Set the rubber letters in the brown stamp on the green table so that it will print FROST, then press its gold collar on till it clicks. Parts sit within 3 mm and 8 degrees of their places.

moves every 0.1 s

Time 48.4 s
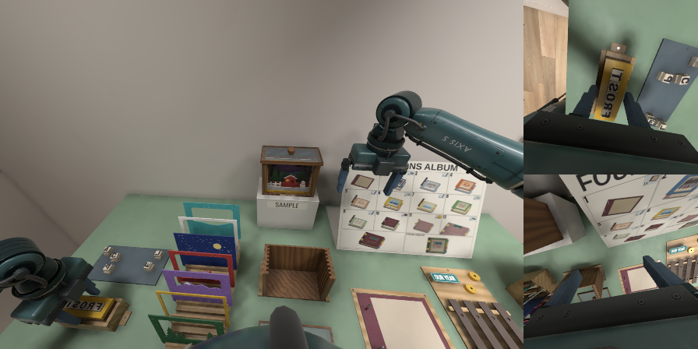C538 R567589341500600499599500489110e611548282 L395633289497600502507498600053e367543229

hold
hold
L500494500
L500486500
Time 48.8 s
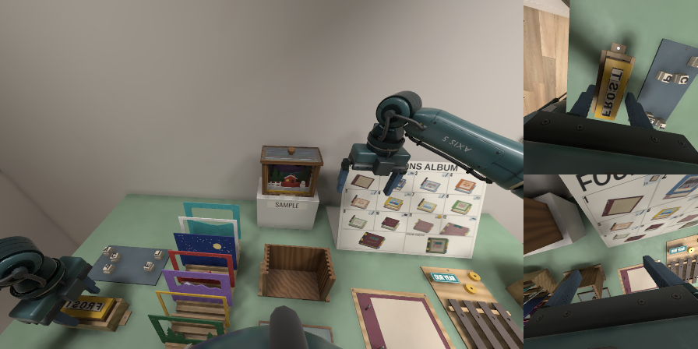C538 R568589341500600499599500489110e611548282 L395632289497600502507498600054e367543228

L500473499e503504484
L500464498
L500460496
L500462495
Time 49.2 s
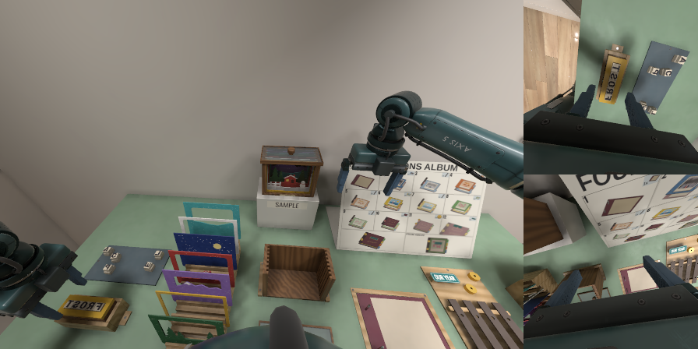C538 R568589341500600499599500489110e611548282 L394617288497600502507498600054e368544221

L500472495
L500483497
L499492498
L500496499
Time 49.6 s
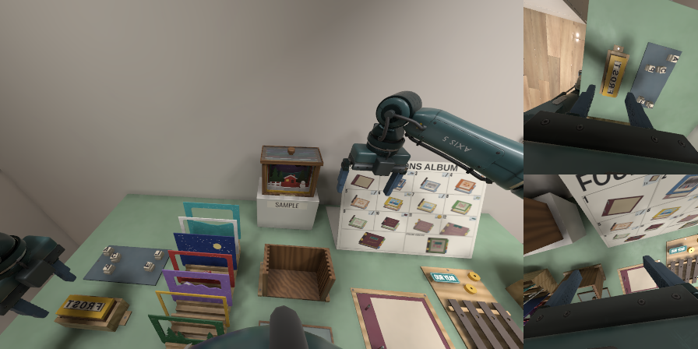C538 R568589341500600499599500489110e611548282 L394610287497600502507498600054e369544217

hold
hold
hold
hold
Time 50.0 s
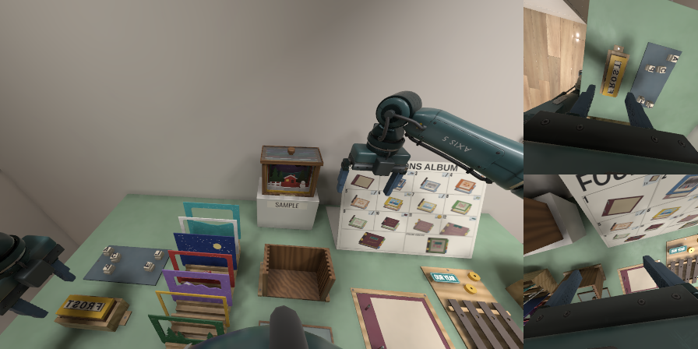C538 R568589341500600499599500489110e611548282 L395610287497600502507498600054e369544217

hold
hold
hold
hold
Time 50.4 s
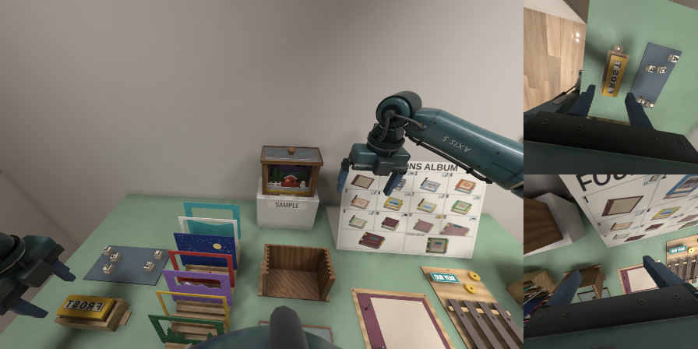C538 R568589341500600499599500489110e611548282 L395610287497600502507498600054e369544217

done
